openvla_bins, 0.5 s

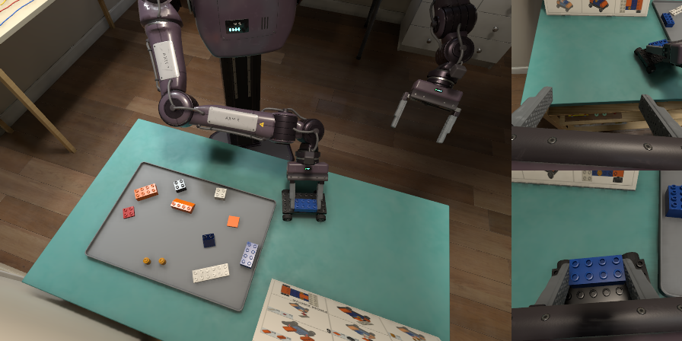R 143 97 825, -2 99 15, -100 -2 4, 63. L 434 -106 771, -33 92 20, -90 -37 23, 110. Base. Camera 807, 0 -51 -86

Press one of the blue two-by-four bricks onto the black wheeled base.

130 120 109 122 127 128 120 128 129 128 128 128 128 255 128 128 128
